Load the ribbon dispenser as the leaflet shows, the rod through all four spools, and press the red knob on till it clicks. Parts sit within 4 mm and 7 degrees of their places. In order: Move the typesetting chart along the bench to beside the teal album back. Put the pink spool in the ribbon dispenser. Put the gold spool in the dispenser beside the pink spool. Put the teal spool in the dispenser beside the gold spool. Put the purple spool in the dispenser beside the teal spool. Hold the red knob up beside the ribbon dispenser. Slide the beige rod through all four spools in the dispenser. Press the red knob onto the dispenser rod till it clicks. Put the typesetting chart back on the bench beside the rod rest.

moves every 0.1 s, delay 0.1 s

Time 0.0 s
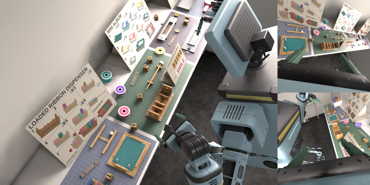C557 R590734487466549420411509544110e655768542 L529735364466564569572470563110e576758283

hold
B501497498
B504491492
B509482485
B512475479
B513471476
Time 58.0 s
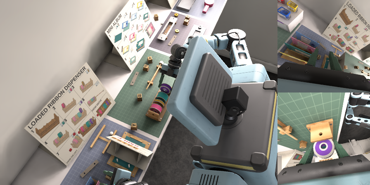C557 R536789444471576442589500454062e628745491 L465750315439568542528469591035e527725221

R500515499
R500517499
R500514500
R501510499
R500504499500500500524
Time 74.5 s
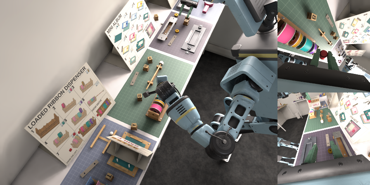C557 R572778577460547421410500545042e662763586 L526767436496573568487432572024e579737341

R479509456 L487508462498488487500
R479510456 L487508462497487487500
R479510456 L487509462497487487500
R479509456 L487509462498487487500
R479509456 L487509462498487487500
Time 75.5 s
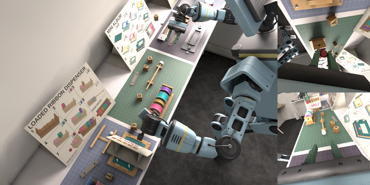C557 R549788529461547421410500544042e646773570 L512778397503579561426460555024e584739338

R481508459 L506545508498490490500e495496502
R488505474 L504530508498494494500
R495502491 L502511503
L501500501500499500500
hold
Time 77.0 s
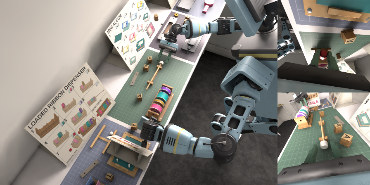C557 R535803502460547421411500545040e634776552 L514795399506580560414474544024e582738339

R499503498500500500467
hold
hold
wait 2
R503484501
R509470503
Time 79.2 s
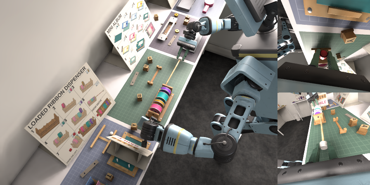C557 R564797502460545420411500545025e658785569 L514795399506580560414474544024e582738339

R501500500
hold
hold
hold
R498500498
R497500495
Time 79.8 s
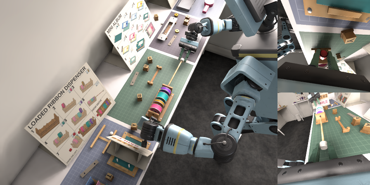C557 R565797502460545420411501545025e659786569 L514795399506580560414474544024e582738339

R496500492
R496500491
R495499489
R493500486
R490500479
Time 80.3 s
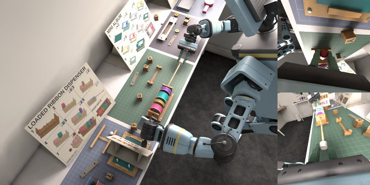C557 R563797497460545420411501545025e656786567 L514795399506580560414474544024e582738339

R487499472
R485499469500500501500
R485500470
R485499470
R485499469
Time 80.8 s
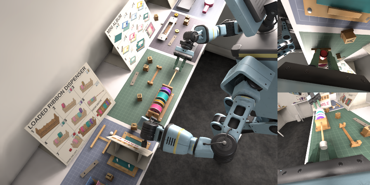C557 R555797482460544420410500544025e647786558 L514795399506580560414474544024e582738339

R485500469
R485500469
R485500469
R486499472500500500500
R491499482
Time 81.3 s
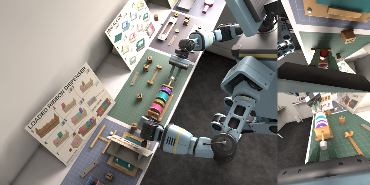C557 R547797465460544420410500544025e637784546 L514795399506580560414474544024e582738339

R497500493
hold
hold
hold
R497499496500500499500
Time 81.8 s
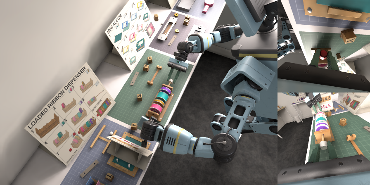C557 R545797462460544420410500544025e634783542 L514795399506580560414474544024e582738339

R495499491
R494499489
R495499490
R495499490
R495499489499500500500
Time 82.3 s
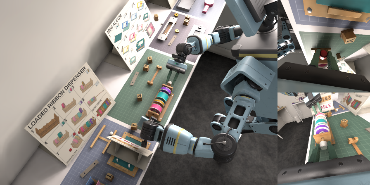C557 R543797458461545420410501544025e631782539 L514795399506580560414474544024e582738339

R494499485
R493499482
R494499483
R495499485
hold
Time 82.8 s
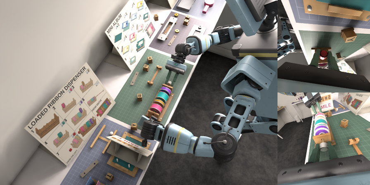C557 R542797457461546420410501544025e630781537 L514794399506580560414474544024e582738339

hold
R497499490 L497506499
R499499494 L494510500
R501499498 L494511501
R502499500 L495509502
R502499501 L497505501
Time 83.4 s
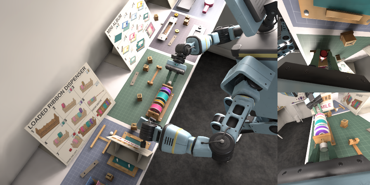C557 R542797457461546420410501545024e630781538 L512798399506580560414474544024e580738340

L499502500
hold
hold
hold
hold
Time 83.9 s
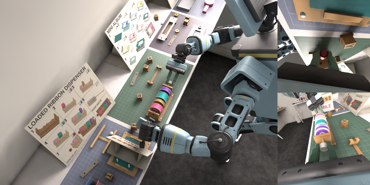C557 R543797457461545420410501544024e631781538 L511799399506580560414474544024e579738341

hold
R500499500500500500500
R500499500501500500500
hold
hold
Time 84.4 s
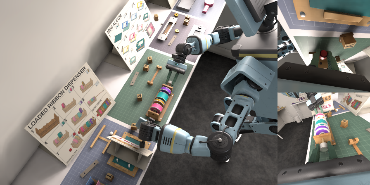C557 R543797457461545420410501544024e631781538 L511799400506580560414474544024e579738341

hold
hold
hold
hold
hold
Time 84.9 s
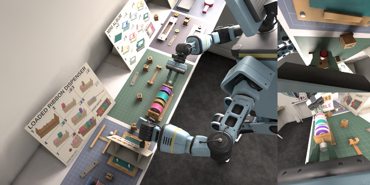C557 R543797457461546420410501544024e631781538 L511799400506580560414474544024e579738341

hold
hold
hold
hold
hold
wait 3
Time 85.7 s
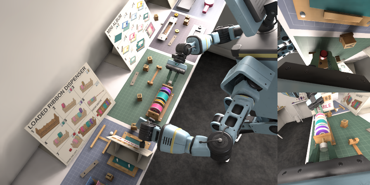C557 R543797457461546420410501544024e631781538 L511799400506580560414474544024e579738341

hold
hold
hold
hold
hold
hold
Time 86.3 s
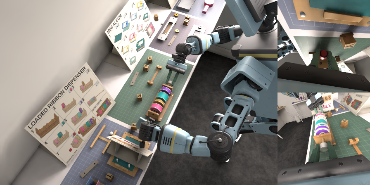C557 R543797457461546420410501544024e631781538 L511799400506580560414474544024e579738341

hold
hold
hold
hold
hold
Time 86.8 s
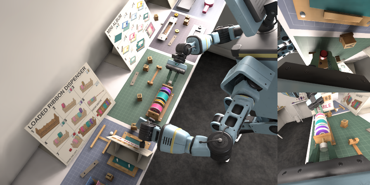C557 R543797457461546420410501544024e631781538 L511799400506580560414474544024e579738341

hold
R499500498
R498500496
R498499495
R497499494
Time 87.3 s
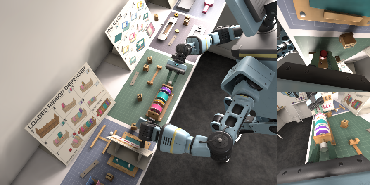C557 R542797457461546420410500544024e630781538 L512799400506580560414474544024e579738341

hold
hold
hold
R500500498
R502500502
R502500502500500499500
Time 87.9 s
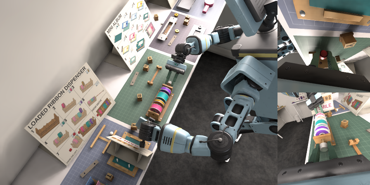C557 R542797457461546420410500544024e630780538 L512799400506580560414474544024e579738341

R501500502501500499500
hold
hold
hold
R500499500501500499500
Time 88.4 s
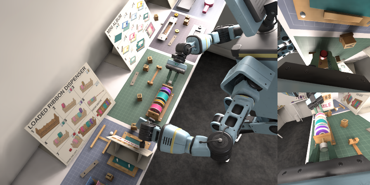C557 R543797457461547421410501544024e630780539 L511799399506580560414474544024e579738341

R500499500502500499500
R500500498
R499500497
R498500496
R498500497
